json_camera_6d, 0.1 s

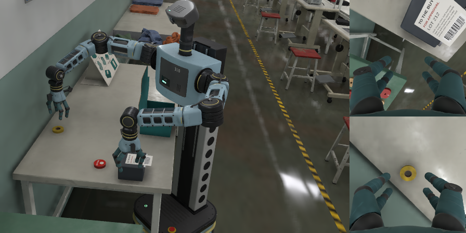R -601 -17 1843, -8 87 49, 77 37 -52, 68, tips 19 -42 131, 19 42 131, -19 42 131, -19 -42 131. L -188 196 1459, -9 87 48, 90 -14 41, 66, tips 19 41 131, 19 -41 131, -19 -40 131, -19 40 131. Base. Camera 1807, 8 -87 -48
{"right": {"position": [-0.601, -0.017, 1.843], "rotation": [0.633, -0.330, 0.700, 0.770, 0.367, -0.522], "gripper": 0.068, "thumb": [0.019, -0.042, 0.131], "index": [0.019, 0.042, 0.131], "middle": [-0.019, 0.042, 0.131], "ring": [-0.019, -0.042, 0.131]}, "left": {"position": [-0.188, 0.196, 1.459], "rotation": [-0.426, -0.472, 0.771, 0.900, -0.139, 0.413], "gripper": 0.066, "thumb": [0.019, 0.041, 0.131], "index": [0.019, -0.041, 0.131], "middle": [-0.019, -0.040, 0.131], "ring": [-0.019, 0.040, 0.131]}, "base": [0.000, 0.000, 0.000]}

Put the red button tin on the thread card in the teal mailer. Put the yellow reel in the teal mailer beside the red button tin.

{"right": {"position": [-0.600, -0.018, 1.844], "rotation": [0.633, -0.328, 0.701, 0.770, 0.367, -0.523], "gripper": 0.069, "thumb": [0.019, -0.043, 0.131], "index": [0.019, 0.042, 0.131], "middle": [-0.019, 0.042, 0.131], "ring": [-0.019, -0.042, 0.131]}, "left": {"position": [-0.187, 0.196, 1.459], "rotation": [-0.426, -0.471, 0.772, 0.900, -0.137, 0.414], "gripper": 0.066, "thumb": [0.019, 0.041, 0.131], "index": [0.019, -0.041, 0.131], "middle": [-0.019, -0.041, 0.131], "ring": [-0.019, 0.041, 0.131]}, "base": [0.007, 0.000, 0.009]}
